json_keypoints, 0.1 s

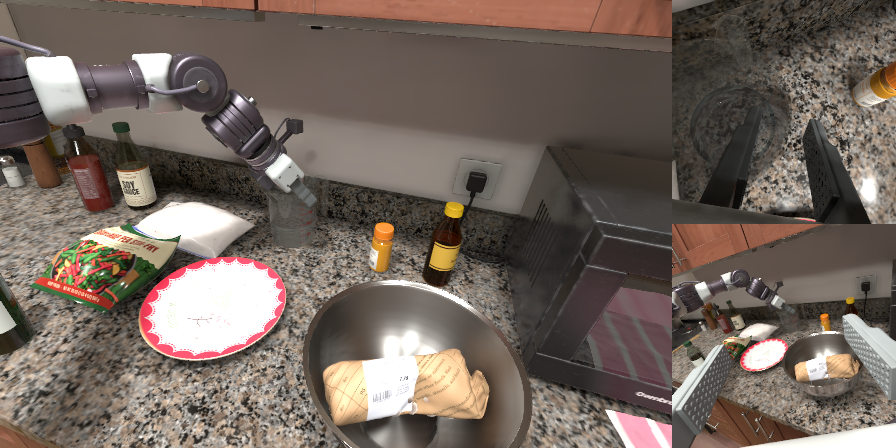R 407 -94 382, 37 93 -7, 93 -37 -2, 104. L 649 553 133, 62 6 -78, 2 -100 -6, 36. Camera 336 12 464, 50 69 -53, 83 -56 5
{"right": {"points": [363.3, -205.4, 390.4, 349.6, -71.2, 383.3, 464.9, -116.8, 380.3]}, "left": {"points": [574.2, 546.6, 226.5, 649.2, 525.1, 131.0, 648.3, 581.4, 134.3]}}

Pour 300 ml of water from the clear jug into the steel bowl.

{"right": {"points": [362.8, -205.3, 390.4, 349.0, -71.1, 383.3, 464.3, -116.7, 380.5]}, "left": {"points": [586.2, 545.5, 216.3, 653.7, 525.7, 115.1, 652.1, 581.9, 118.7]}}
